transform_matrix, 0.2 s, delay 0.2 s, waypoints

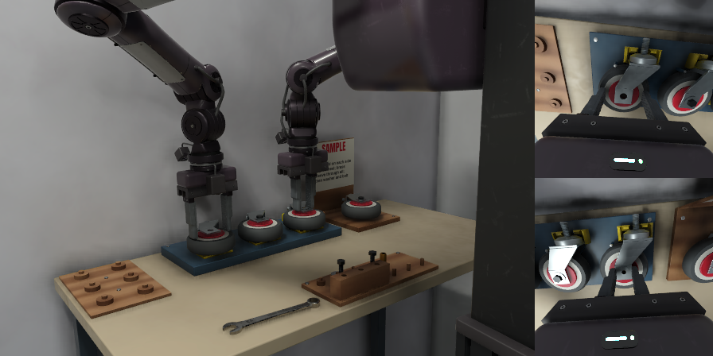R 510 -40 916, 0 0 -100, 17 -99 0, 27. L 468 199 908, -2 0 -100, 17 -99 0, 65. Base. Camera -447 506 1202, 88 -42 -20, -44 -90 -3
right matrix: 0.986 0.168 0.002 0.510 0.168 -0.986 0.001 -0.040 0.002 0.000 -1.000 0.916; gripper: 0.027
left matrix: 0.985 0.171 -0.021 0.468 0.171 -0.985 -0.005 0.199 -0.022 0.001 -1.000 0.908; gripper: 0.065
base: 0.000 0.000 0.000

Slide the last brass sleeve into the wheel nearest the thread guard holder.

right matrix: 0.986 0.170 0.000 0.510 0.170 -0.985 0.004 -0.040 0.001 -0.004 -1.000 0.915
left matrix: 0.985 0.170 -0.018 0.468 0.170 -0.985 -0.004 0.199 -0.019 0.000 -1.000 0.917; gripper: 0.062
